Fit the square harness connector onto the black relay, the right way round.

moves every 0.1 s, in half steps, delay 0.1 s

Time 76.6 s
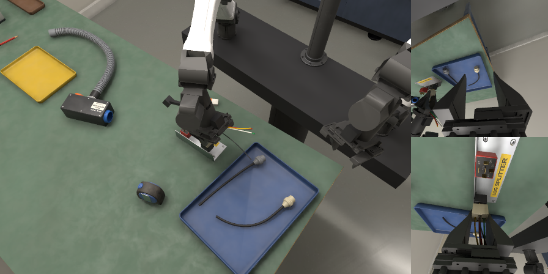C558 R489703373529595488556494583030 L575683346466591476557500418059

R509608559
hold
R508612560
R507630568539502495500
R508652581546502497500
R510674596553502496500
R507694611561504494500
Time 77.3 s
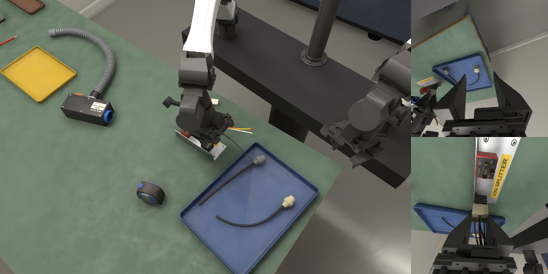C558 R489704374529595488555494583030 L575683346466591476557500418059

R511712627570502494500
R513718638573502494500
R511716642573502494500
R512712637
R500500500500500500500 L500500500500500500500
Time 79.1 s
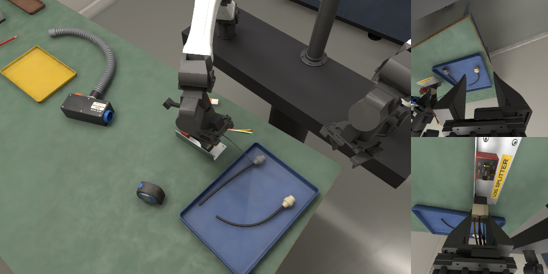C558 R489704372530594487556494583030 L575683346466591476557500418059

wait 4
R500438484484500503500
R497470497493500504500
R498492507500500503500
R499512511507500502530
R501516513
R501516513507500502500
hold
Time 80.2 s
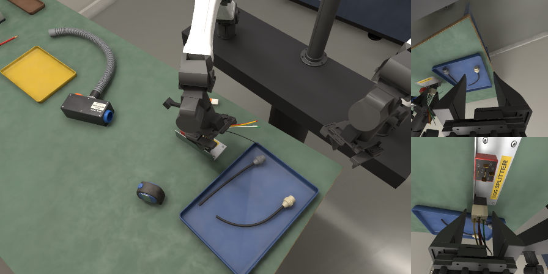C558 R489705373529595488556493583060 L575683346466591476557500418059

R494508508504500502505
R482494510
R469478514503502500500
R443458521501506501500
R423444525498510504500
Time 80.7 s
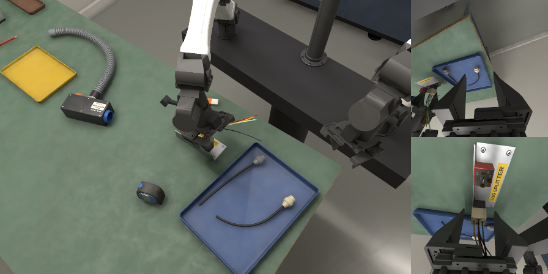C558 R485704375529595490556492582065 L575683346466591476557500418059

R410430537497516505500
R406422548494524508500
R415418564494532508500
R429420576497538508500
R448426592500546506500
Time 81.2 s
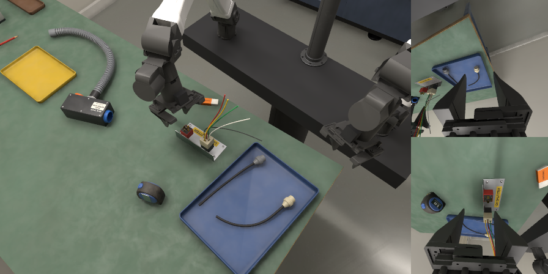C558 R465688386521596482571497571065 L575683346466591476557500418059

R463434603500552506500
R478440613501560504500
R488448620500564506500
R503460621498566504500
R517472621496568504500
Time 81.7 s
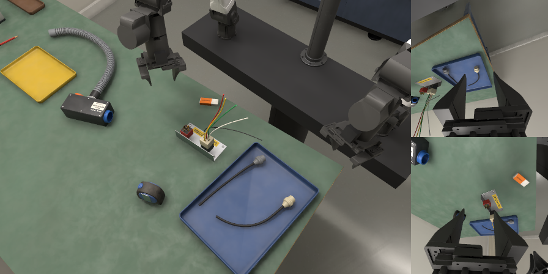C558 R458674409506596474595503532065 L575683346466591476557500418059

R529488614494568502500
R537502609493568504500
R545516605491568502500
R546528601490566501500
R546534588487560501500
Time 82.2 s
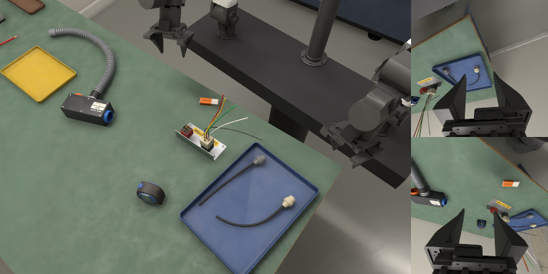C558 R465674434487594469597506477065 L575683346466591476557500418059

R542536575487554501500
R533530556489542499500
R522524540493530498500
R513514523
R508506512500508500500
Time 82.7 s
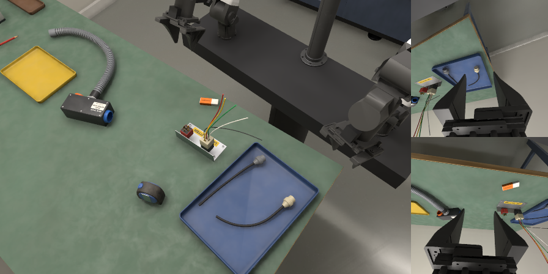C558 R472681447475591467583503445065 L575683346466591476557500418059

hold
R502498506501502499500
hold
hold
hold
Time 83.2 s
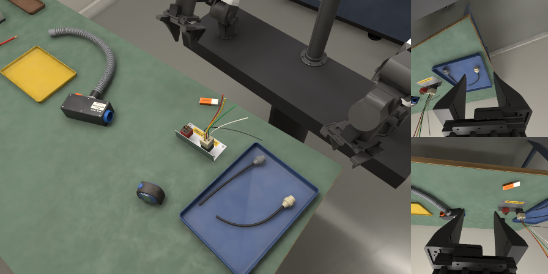C558 R473682449475591468582503443065 L575683346466591476557500418059

hold
hold
hold
hold
hold
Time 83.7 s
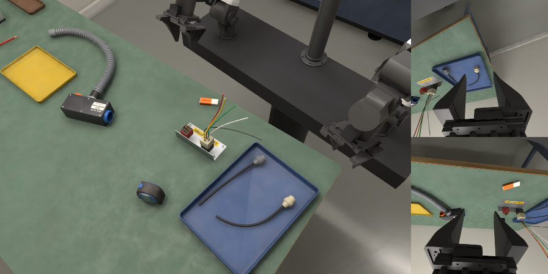C558 R473682449475591468582503443065 L575683346466591476557500418059

hold
hold
hold
hold
hold
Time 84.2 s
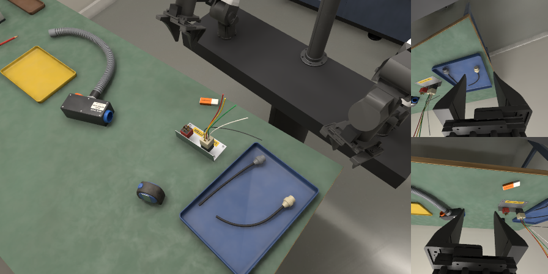C558 R473682449475591468582503443065 L575683346466591476557500418059

done
